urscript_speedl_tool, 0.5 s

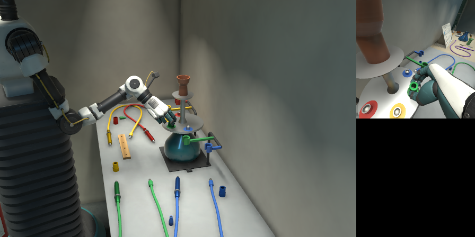R -27 699 1399, 45 84 31, 57 0 -82, 17, tips 15 30 124, 24 62 126, 6 63 125, -9 40 58, -21 40 53. Base. Camera 922, 0 44 90, 100 -1 0

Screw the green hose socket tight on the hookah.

speedl(in_tool([0.001, -0.003, 0.002, -0.87, 0.01, 1.33]), a=5)
rq_move(249)
set_thumb([0.000, 0.000, 0.000])
set_index([0.000, 0.000, 0.000])
set_middle([0.000, 0.000, 0.000])
set_ring([-0.002, 0.001, -0.001])
set_little([-0.001, 0.002, -0.004])
set_base([0.000, 0.000, 0.000])
